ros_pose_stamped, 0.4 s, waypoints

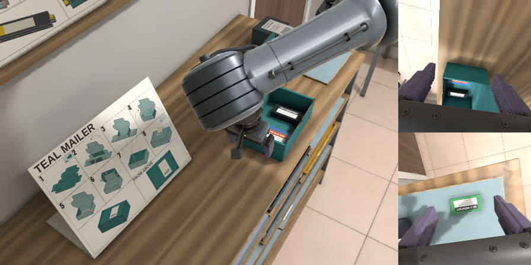R 336 -540 954, -1 -26 -97, -100 4 -1, 94. L 282 230 1032, 1 -34 -94, 100 4 0, 94. Base. Camera -25 941 1872, 38 -58 -72, -84 -55 -1
right_pose: {position: {x: 0.3362, y: -0.5399, z: 0.9542}, orientation: {x: 0.685, y: -0.717, z: 0.092, w: 0.093}}
right_gripper: {position: 0.0940}
left_pose: {position: {x: 0.2817, y: 0.2295, z: 1.0319}, orientation: {x: 0.683, y: 0.710, z: -0.120, w: 0.122}}
left_gripper: {position: 0.0940}
base: {forward: 0.0000, left: 0.0000, turn_left: 0.000}

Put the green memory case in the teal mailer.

right_pose: {position: {x: 0.3406, y: -0.5287, z: 0.8788}, orientation: {x: 0.690, y: -0.723, z: 0.004, w: -0.001}}
base: {forward: -0.0001, left: 0.0000, turn_left: 0.000}
